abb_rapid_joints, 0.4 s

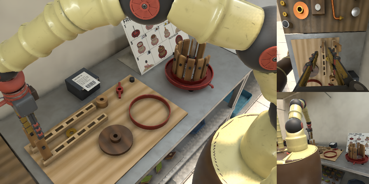R joints -42 37 25 65 0 54 124, 558 479 209, 0 -1 -100, 99 14 -1, 36. Torso joints 343. Base. Camera -13 509 884, 54 -43 -72, -61 -79 1
MoveAbsJ [-42.3,36.7,24.6,65.0,-0.2,53.7,124.2], vmax, fine, tool0;
g_MoveTo 36.2;
Set_torso [342.9];
Set_base [0.0,0.0,0.0];

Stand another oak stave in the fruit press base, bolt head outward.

MoveAbsJ [-42.4,39.7,25.8,64.1,-0.1,50.4,123.3], vmax, fine, tool0;
Set_base [0.0,0.1,0.0];
